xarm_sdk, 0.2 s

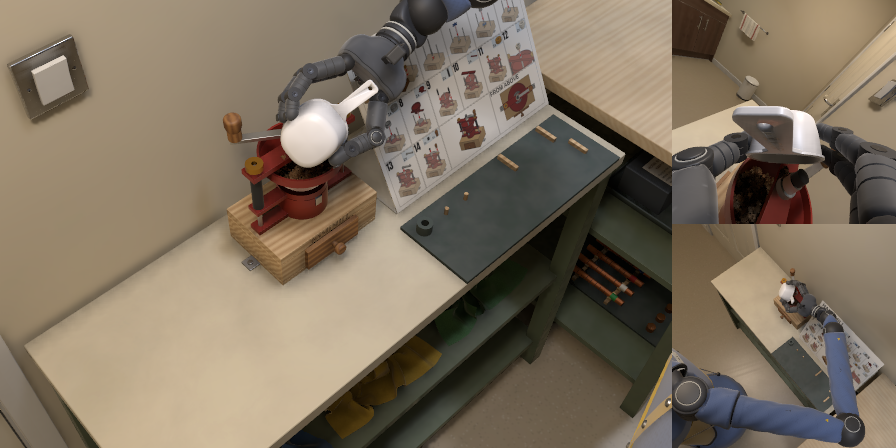R 724 -179 264, 11 96 -27, 83 7 55, 73, tips 0 -45 177, 15 47 179, -15 52 178. Base. Camera 243 515 1095, 34 -53 -78, -84 -55 0
arm.set_servo_cartesian([724.3, -179.3, 263.9, 116.3, -51.8, 152.5])
arm.set_gripper_position(405)
arm.move_thumb(0.0, -45.4, 177.2)
arm.move_index(15.2, 47.4, 178.5)
arm.move_middle(-15.2, 51.9, 178.4)
base.move(0.0, 0.0, 0.0)

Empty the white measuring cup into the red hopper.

arm.set_servo_cartesian([719.1, -172.4, 258.6, 125.6, -43.3, 155.6])
arm.set_gripper_position(322)
arm.move_thumb(0.0, -28.9, 174.3)
arm.move_index(15.2, 38.0, 177.9)
arm.move_middle(-15.2, 38.4, 177.4)
